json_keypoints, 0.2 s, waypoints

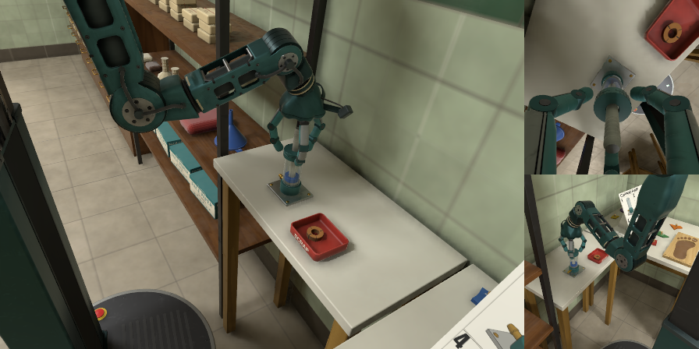R 465 0 120, 0 0 -100, -96 -28 0, 60, tips 0 -38 152, 33 19 153, -33 19 152. Base. Camera 138 -617 558, 30 75 -60, 94 -33 6
{"arm": {"points": [464.8, -0.5, 240.0, 503.0, 10.8, 120.0, 426.3, -11.4, 120.0], "thumb": [0.0, -38.1, 152.2], "index": [33.3, 19.2, 152.6], "middle": [-33.0, 19.1, 152.4]}, "base": [0.0, 0.0, 0.000]}

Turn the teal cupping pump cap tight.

{"arm": {"points": [464.8, -0.5, 250.0, 508.3, 12.3, 129.9, 421.1, -12.9, 130.0], "thumb": [0.0, -46.0, 152.2], "index": [39.8, 22.7, 152.6], "middle": [-40.0, 23.0, 152.4]}, "base": [0.1, 0.0, 0.000]}
